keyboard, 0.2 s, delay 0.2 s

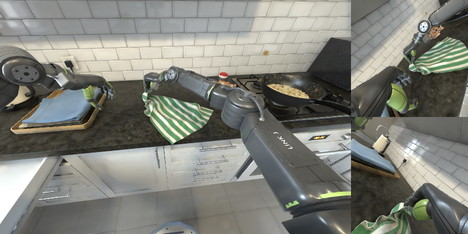R -149 348 600, -36 89 27, -72 -45 52, 0, tips 14 42 124, 22 52 126, 4 46 124, -12 47 122, -28 49 110. L -263 273 388, 8 98 16, -42 18 -89, 42, tips 15 -18 124, 21 -75 126, 4 -75 126, -13 -76 122, -28 -78 110. Base. Head -5 42. Camera 1357, 0 67 74, 100 0 0

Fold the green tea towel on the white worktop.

R> d7 r3 w22 i2 e3 j2
